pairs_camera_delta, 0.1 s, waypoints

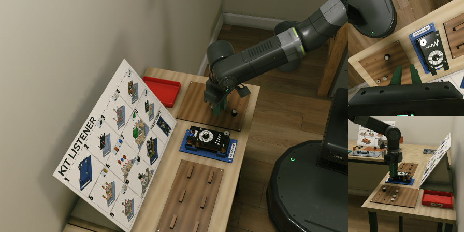R 148 -22 1174, 8 62 78, -63 63 -44, 22. Camera 995, -8 -62 -78

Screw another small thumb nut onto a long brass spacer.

position x=-7 y=-25 z=+28 rotation rx=-3.1 ry=-23.5 rz=-29.6
